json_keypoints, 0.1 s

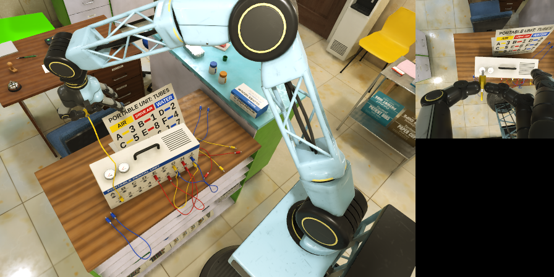R 797 266 603, 23 -5 -97, -19 -98 1, 6, tips 0 -20 159, 30 103 172, 0 9 161, -30 103 172. Base. Camera 147 449 1303, 36 -47 -80, -70 -71 9
{"arm": {"points": [769.6, 272.6, 719.3, 799.7, 279.1, 602.6, 794.6, 253.6, 602.8], "thumb": [0.0, -20.3, 158.7], "index": [30.3, 103.4, 172.0], "middle": [0.0, 9.0, 160.7], "ring": [-30.3, 103.3, 171.9]}, "base": [0.0, 0.0, 0.000]}

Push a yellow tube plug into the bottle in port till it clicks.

{"arm": {"points": [768.9, 272.9, 713.9, 799.4, 276.4, 597.5, 795.5, 256.8, 597.6], "thumb": [0.0, -16.4, 156.6], "index": [30.3, 103.3, 172.1], "middle": [0.0, 4.0, 157.7], "ring": [-30.3, 103.8, 171.7]}, "base": [0.2, 0.0, 0.000]}
